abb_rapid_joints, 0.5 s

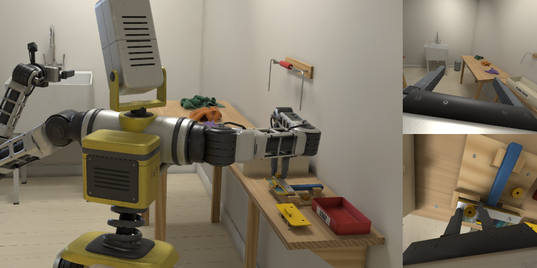R joints 84 45 -83 68 -95 91 58, 546 -325 885, 0 0 -100, -57 -82 0, 35. L joints 0 57 61 136 -116 75 15, 372 442 1212, 99 10 -7, 10 -99 -6, 110. Torso joints 358. Base. Camera -1228 -519 1495, 93 25 -26, 27 -96 4
T_ROB_R: MoveAbsJ [83.8,45.0,-82.7,68.5,-95.3,91.0,57.6], vmax, fine, tool0;
T_ROB_R: g_MoveTo 35.4;
T_ROB_L: MoveAbsJ [-0.4,57.4,60.8,135.9,-116.5,75.3,15.3], vmax, fine, tool0;
T_ROB_L: g_MoveTo 110.0;
Set_torso [358.1];
Set_base [0.0,0.0,0.0];

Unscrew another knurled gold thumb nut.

T_ROB_R: MoveAbsJ [83.1,44.8,-81.2,68.2,-96.2,91.9,126.9], vmax, fine, tool0;
